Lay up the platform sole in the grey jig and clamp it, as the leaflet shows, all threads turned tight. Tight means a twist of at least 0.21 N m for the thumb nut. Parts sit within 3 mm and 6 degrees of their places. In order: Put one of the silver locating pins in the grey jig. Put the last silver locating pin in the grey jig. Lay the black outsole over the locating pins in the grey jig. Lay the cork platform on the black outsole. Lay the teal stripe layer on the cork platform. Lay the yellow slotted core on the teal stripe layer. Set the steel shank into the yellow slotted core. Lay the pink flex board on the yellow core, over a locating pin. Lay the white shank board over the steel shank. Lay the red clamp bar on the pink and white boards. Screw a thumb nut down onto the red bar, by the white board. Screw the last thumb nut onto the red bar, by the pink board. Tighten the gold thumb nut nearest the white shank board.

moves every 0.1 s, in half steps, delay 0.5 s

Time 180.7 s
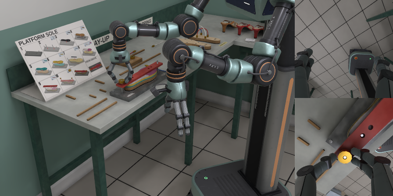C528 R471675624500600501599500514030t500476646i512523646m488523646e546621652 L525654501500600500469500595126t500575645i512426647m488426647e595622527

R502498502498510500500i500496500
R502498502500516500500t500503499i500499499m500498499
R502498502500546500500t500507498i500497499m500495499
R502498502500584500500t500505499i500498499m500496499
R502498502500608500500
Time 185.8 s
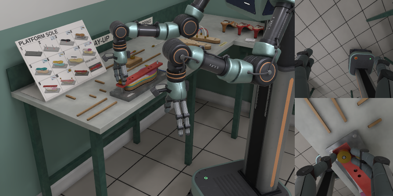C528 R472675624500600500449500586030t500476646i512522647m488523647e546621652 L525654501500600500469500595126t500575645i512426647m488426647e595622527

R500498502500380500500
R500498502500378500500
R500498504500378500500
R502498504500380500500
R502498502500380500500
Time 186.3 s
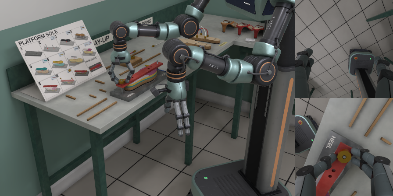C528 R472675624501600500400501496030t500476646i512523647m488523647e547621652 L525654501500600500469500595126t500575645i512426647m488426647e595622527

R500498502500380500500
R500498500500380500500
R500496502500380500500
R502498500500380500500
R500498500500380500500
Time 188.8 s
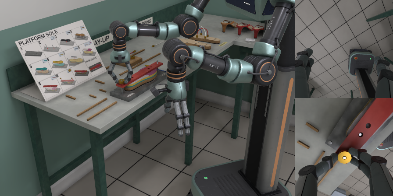C528 R471675624500600500600500503023t500479646i512518647m488520647e546621652 L525654501500600500469500595126t500575645i512426647m488426647e595622527

R500498502500614500500m500491497
R500498502500618500500
R500498502500616500500
R500498502500618500500
R500498502500618500500
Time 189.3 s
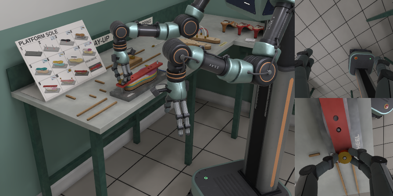C528 R472675625500600500562500422020t500481645i512517646m488520647e547621652 L525654501500600500469500595126t500575645i512426647m488426647e595622527

R500498502500616500500
R500498502500616500500
R500498502500618500500
R500498504500618500500
R500498504502616500500
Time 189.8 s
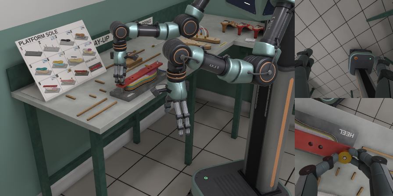C528 R472675624501600500466500406020t500481645i512517646m488520647e546621652 L525654501500600500469500595126t500575645i512426647m488426647e595622527

R500498504502616500500
R502498504500616500500
R502498504500616502500
R502498504500616500500
R502498502500616500500
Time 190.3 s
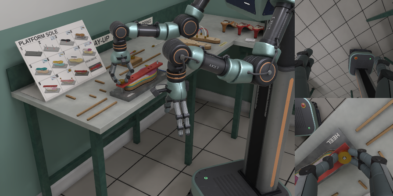C528 R472675624501600499402501480020t500481645i512517646m488519647e546621652 L525654501500600500469500595126t500575645i512426647m488426647e595622527

R502498504500618500500
R502498504500618500500
R502498502500618500500
R502496502500618500500
R502496502500616500500
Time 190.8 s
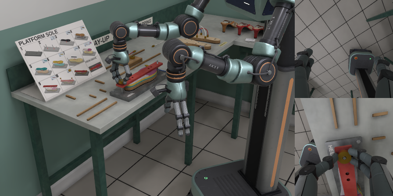C528 R472675624500600499432500573020t500481645i512517646m488519647e547621652 L525654501500600500469500595126t500575645i512426647m488426647e596622527

R502498502500616500500
R502496502500610500500
R502496502500570500500
R502496502500530500500
hold
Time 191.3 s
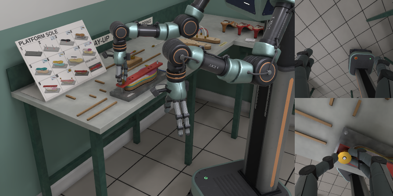C528 R471675624499600500528500596020t500481645i512517646m488519647e547621652 L525654501500600500469500595126t500575645i512426647m488426647e596622527

hold
hold
hold
R502496500
hold
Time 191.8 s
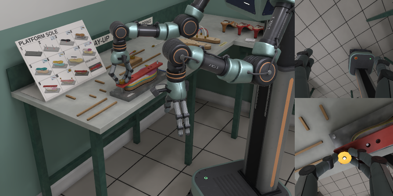C528 R471675624500600500585500553020t500481645i512517646m488519647e546621652 L525654502500600500469500595126t500575645i512426647m488426647e596622527

hold
R502494500t500505499i500498500m500495499
R502492500t500499500i500499500m500499500
R502488500500486500500t500498500i500501500m500501500
R502482500500474500500t500497500i500503500m500503500
R502476500500478500500t500497500i500504500m500504500
R502470502t500494500i500507500m500506500
R504462510500494500500i500507500
R503458522498488500500
R507472552500468500500t500498500
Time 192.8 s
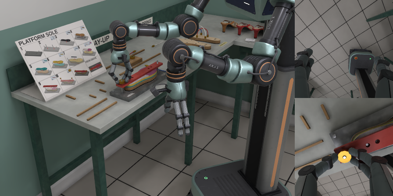C528 R471674624500600500581500559024t500479646i512518646m488521647e546621652 L525654502500600500469500595126t500575645i512426647m488426647e596622527

R510488584500446500500
R513498612500428500500
R513498628500418498500
R513500634500412498500
R513498634500410500500
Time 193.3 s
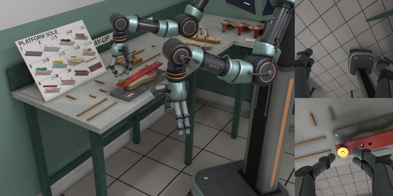C528 R472665627499600500573501569037t500473646i512526646m488527647e546621653 L525654501500600500469500595126t500575645i512426647m488426647e596622527

R515500634500410500500
R515498630500412500500
R515498634500410500500
R515498632500410500500
R513498630500412500500
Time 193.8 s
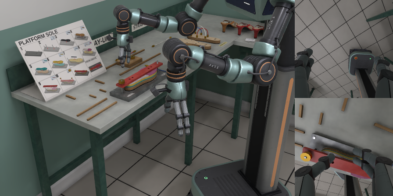C528 R474665656500600500513500599038t500472646i512527646m488527647e548625675 L525654502500600500469500595126t500575645i512426647m488426647e595622527

R513498632500412500500
R515498632500412500500
R515502628502412500500
R513520618502418500500
R512536604500428500500
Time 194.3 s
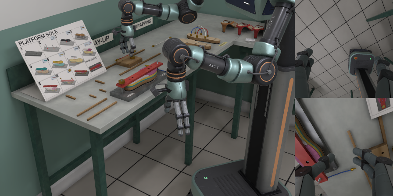C528 R477665690500600500439500579038t500472646i512527646m488527647e553619708 L525654502500600500469500595126t500575645i512426647m488426647e595622527

R508540570500450500500
R507532538500472500500
R504516510
R504504502
hold
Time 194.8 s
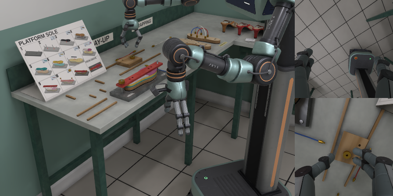C528 R479668723501600500402500517038t500472646i512527646m488527647e558603731 L525654502500600500469500595126t500575645i512426647m488426647e595622527

hold
hold
hold
R502498498
R502498496
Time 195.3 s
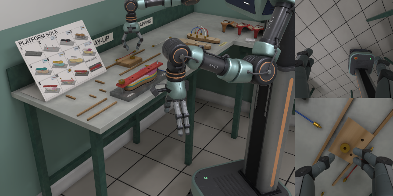C528 R480674730501600500400501499038t500472646i512527646m488527647e558602732 L525654502500600500469500595126t500575645i512426647m488426647e595622527

hold
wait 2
R500518500500498502500
R500540500500496502500
R500552500
R500550500
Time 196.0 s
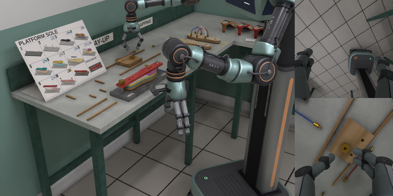C528 R480674730501600500400501500038t500472646i512527646m488527647e559602731 L525654502500600500469500595126t500575645i512426647m488426647e595622527

R502538500
R504526500
hold
hold
hold
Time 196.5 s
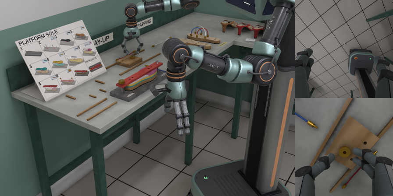C528 R480682730500600500400500498038t500472646i512527646m488527647e558606728 L525654502500600500469500595126t500575645i512426647m488426647e595622527

R502498498
Rt500504500i500496500m500495500
Rt500505500i500495500m500494500
Rt500505500m500494500
Rt500505500i500495500m500494500
Rt500505500i500495500m500494500
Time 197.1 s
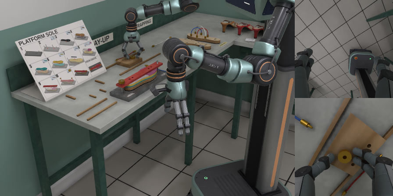C528 R480687730500600500400500498038t500472646i512527646m488527647e557609725 L525654502500600500469500595126t500575645i512426647m488426647e595622527

Rt500505500i500495500m500494500
R502498500t500500499i500495500m500499499
Rt500502499i500499500m500497499
Rt500506498i500498499m500495498
Rt500510497i500496498m500492498
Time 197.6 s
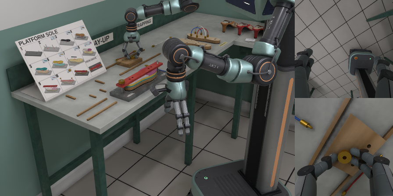C528 R480687730500600500400500498025t500478646i512521646m488520647e557609724 L525654502500600500469500595126t500575645i512426647m488426647e595622527

Rt500511497i500495498
R502496500i500494498m500491497
R502492500
R502482500t500509497
R502470500
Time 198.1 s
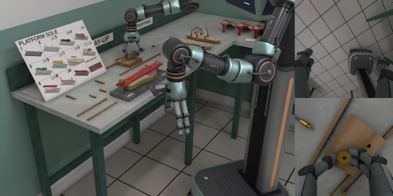C528 R480687730500600500400500498022t500479646i512518647m488519647e557609724 L525654502500600500469500595126t500575645i512426647m488426647e595622527

R504442498502496500500
R508416494500488500500
R514414484500468500500
R523430473500444500500
R529462463500424500500
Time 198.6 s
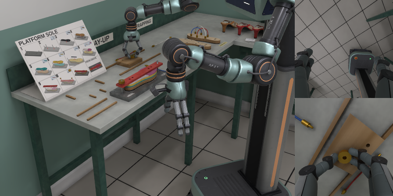C528 R479685730500600500400500498021t500480645i512518646m488518647e557608725 L525654502500600500469500595126t500575645i512426647m488426647e595622527

R533482457500410500500
R535496453500402500500
R535498453498402500500
R533498455498404498500
R535496455500402498500
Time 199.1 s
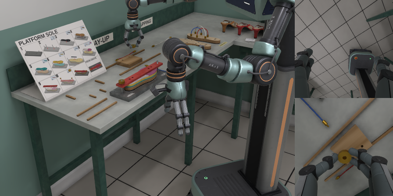C528 R482668726499600501405500469021t500480645i512518646m488518647e561599735 L525654502500600500469500595126t500575645i512426647m488426647e595622527

R535498453500402500500
R535496453500400500500
R535498453500402500500
R535496455500402500500
R535498455498402500500
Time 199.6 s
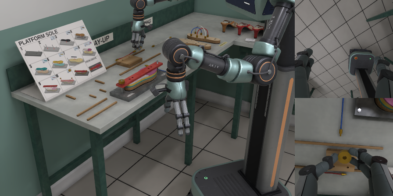C528 R491667715500600500461500408021t500480645i512518646m488518647e565595739 L525654502500600500469500595126t500575645i512426647m488426647e595622527

R535498453498400500500
R535498453500402500500
R535496455500402500500
R535496453500402500500
R535498455500404500500
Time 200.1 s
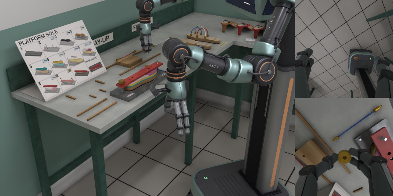C528 R499667703500600500546500411021t500480645i512518646m488518647e569597740 L525654502500600500469500595126t500575645i512426647m488426647e595622527

R533498455500404500500
R531498459500410500500
R525498467500430500500
R517498478500454500500
R508504490500478500500
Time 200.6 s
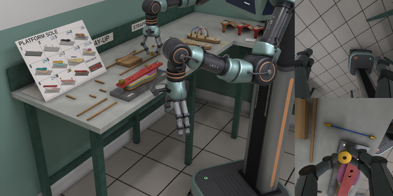C528 R508667691500600500597500477021t500480645i512518646m488518647e573603736 L525654502500600500469500595126t500575645i512426647m488426647e595622527

R504510498500492500500
R504510500
hold
hold
hold
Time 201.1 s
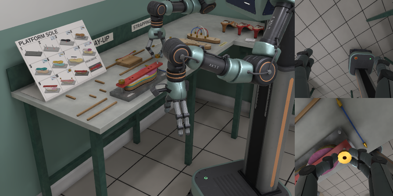C528 R514667683500600500593500538021t500480645i512518646m488518647e578612729 L525654502500600500469500595126t500575645i512426647m488426647e595622527

R500498502
R500498504
R500500504
R500506502
R502510500
R502508500
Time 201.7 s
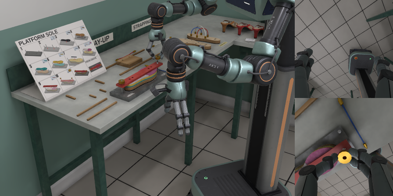C528 R514669683501600500592500539021t500480645i512518646m488518647e579614728 L525654502500600500469500595126t500575645i512426647m488426647e595622527

R502508502500502502500
R502510502
R502512500
R502510500
R502506500
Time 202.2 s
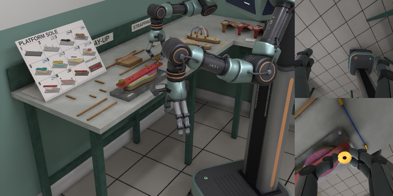C528 R514671683501600500592500539021t500480645i512518646m488518647e580615727 L525654502500600500469500595126t500575645i512426647m488426647e595622527

R502502500
hold
hold
R502500502500512500500
R502500500500530498500
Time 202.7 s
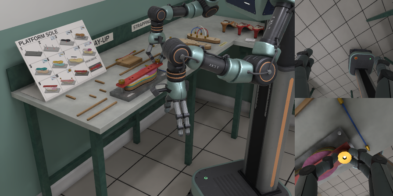C528 R513674683500600500592500538021t500480645i512518646m488518647e581616726 L525654502500600500469500595126t500575645i512426647m488426647e595622527

R502500502500564498500
R502500502500594500500
R504500502500612502500
R504498502500616500500
R504500502500618500500
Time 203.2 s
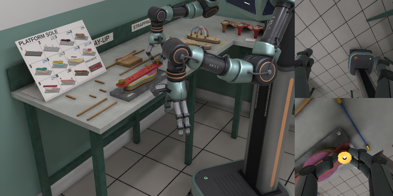C528 R514674683500600500594500533021t500480645i512518646m488518647e581616725 L525654502500600500469500595126t500575645i512426647m488426647e595622527

R504500500500616500500
R504500500500618500500
R504500500500618500500
R504500500500618500500t500508498i500495499m500492498
R504500498500616500500t500509497i500495498m500491497
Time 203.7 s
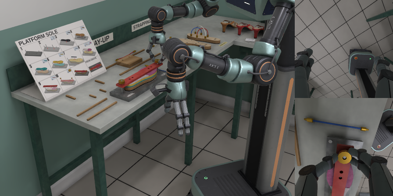C528 R514674683500600499587499450021t500480645i512518646m488519647e581616726 L525654502500600500469500595126t500575645i512426647m488426647e595622527

R504500498500618500500
R504500498500618500500
R502498498500616500500
R502498498500614500500
R502498498500618500500t500508498i500496499m500492498
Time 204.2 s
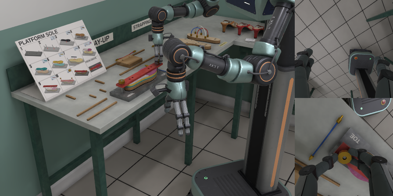C528 R514674683500600500502500400021t500480646i512518646m488519647e582616726 L525654502500600500469500595126t500575645i512426647m488426647e595622527

R502498498500616500500t500506498i500497499m500493498
R502500498500614500500
R500500498500618500500
R500498500500616500500t500507498
R500498500500614500500i500496499m500491498
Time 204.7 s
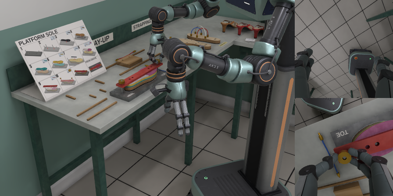C528 R514674683500600500415500447021t500480645i512517646m488519647e582617725 L525654502500600500469500595126t500575645i512426647m488426647e595622527

R500500500500618500500t500508497
R500500500500618500500t500507498i500497499m500492498
R502498500500616500500
R502498500500616500500i500496499m500491497
R500500502500618500500t500508497
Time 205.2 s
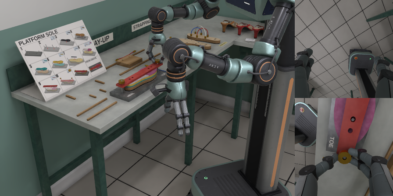C528 R514674682500600500410500544021t500480646i512517646m488519647e582618724 L525654502500600500469500595126t500575645i512426647m488426647e595622527

R502500502500616500500t500509497i500495499m500490497
R502498502500616500500
R502498502500610500500
R502500500500570500500
Rt500506498i500498499m500493498
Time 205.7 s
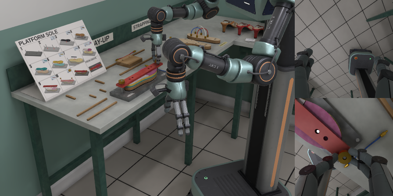C528 R514674683501600500492500600021t500480646i512517646m488519647e581618724 L525654502500600500469500595126t500575645i512426647m488426647e595622527

hold
Rt500507498i500497499m500492498
Rt500506498i500497499m500494498
R504498498500496500500t500502500i500499500m500498500
R504496498500484500500t500499500i500501500m500501500
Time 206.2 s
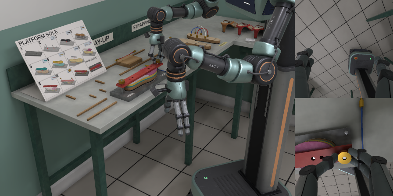C528 R513674683501600500568500574020t500480646i512517646m488519647e581617725 L525654502500600500469500595126t500575645i512426647m488426647e595622527

R504498498500446500500t500498500i500502500m500502500
R504498498500406502500t500497500i500503500m500503500
R504498498500384502500t500497500i500503500m500504500
R504498500500378500500
R504498500500380500500i500502500
R504498500500378500500m500501499
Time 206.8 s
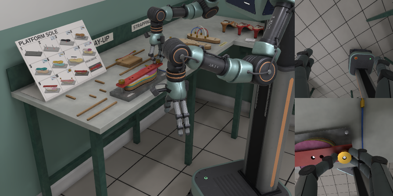C528 R514674683501600500562499579024t500479646i512519646m488520647e581617724 L525654502500600500469500595126t500575645i512426647m488426647e595622527

R504498502500380500500
R504498502500378500500i500501500
R502498502500380500500
R502498500500380500500
R502498502500378500500
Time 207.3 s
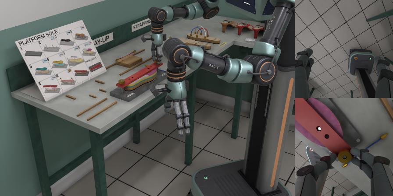C528 R514674683500600500466500594031t500475646i512522646m488524647e582618724 L525654502500600500469500595126t500575645i512426647m488426647e595622527

R502498502500382500500
R502498502500380500500m500499500
R502498500500378500500
R502498502500376500500
R502498502500378500500
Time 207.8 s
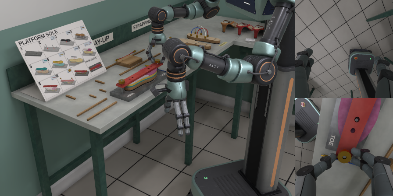C528 R514674683500600501401500515031t500475646i512523646m488524646e582617724 L525654502500600500469500595126t500575645i512426647m488426647e595622527

R500498502500378500500
R500498500500380500500
R500498500500380500500
R500498500500380500500
R500498500500378500500
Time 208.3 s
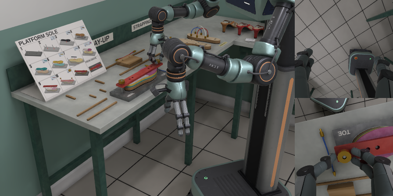C528 R514674683499600500439500421031t500475646i512523646m488523646e582617725 L525654502500600500469500595126t500575645i512426647m488426647e595622527

R500498500500376500500
R502498500500380500500
R502498500500380500500
R502498498500380500500
R502498498500378500500
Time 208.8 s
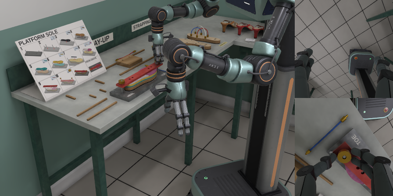C528 R514674683500600500540500408031t500475646i512523646m488523646e582616726 L525654502500600500469500595126t500575645i512426647m488426647e595622527

R502498498500382500500
R502498500500414500500
R502500500500460500500
hold
hold
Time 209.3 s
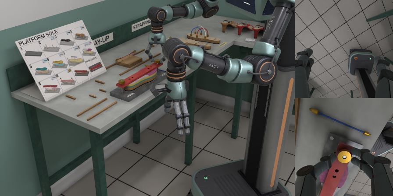C528 R514674683501600500600499491031t500475646i512523646m488523646e581617725 L525654502500600500469500595126t500575645i512426647m488426647e595622527

R502498500500504502500t500503499i500499500m500499500
R502498500500506502500t500506499i500495500m500496500
R502498500500506500500m500496500
R502498500500506500500t500505500i500495500m500496500
R502498500500512500500t500499500i500500501m500496500
